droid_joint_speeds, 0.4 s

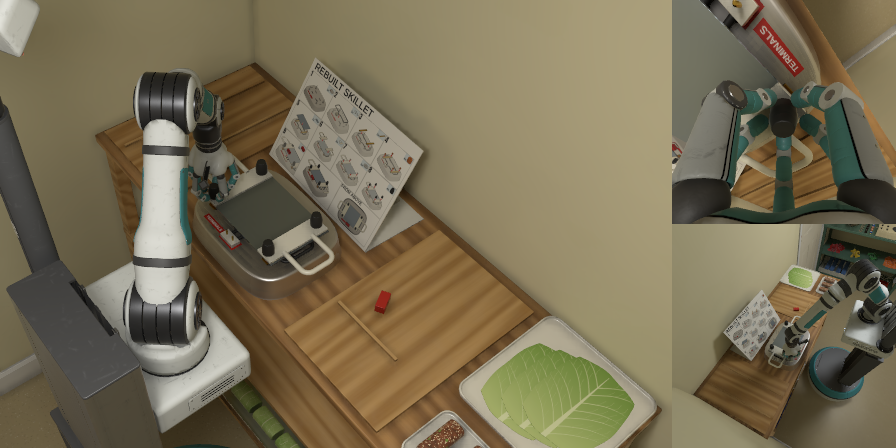R joints -49 35 103 0 42 -35, 415 404 120, 0 0 -100, 11 99 0, 35, tips 0 -26 147, 24 -8 146, 15 21 147, -15 21 146, -24 -8 146. Torso joints 774. Base. Camera -269 -794 1556, 44 49 -75, 77 -64 4

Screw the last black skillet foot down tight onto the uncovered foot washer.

[0.00, 0.00, 0.00, 0.00, 0.00, -1.95, 0.78, 0.000, 0.000, 0.000, 0.000, 0.000, 0.000, 0.000, 0.000, 0.000, 0.000, 0.000, 0.000, 0.000, 0.000, 0.000, 0.000, 0.000, 0.000, 0.000]
